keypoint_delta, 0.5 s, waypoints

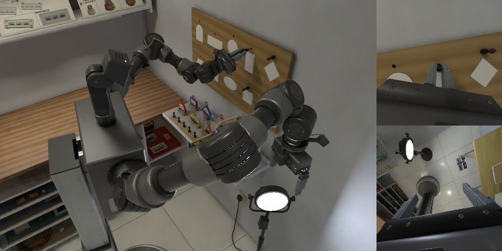R 271 690 589, 0 100 0, 37 0 -93, 110. L 238 625 1298, 86 -28 43, 51 39 -77, 13. Base. Camera 1209, -2 63 77, 100 3 0

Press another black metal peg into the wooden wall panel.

R500500500 L510500506494495511507505491 B500500500
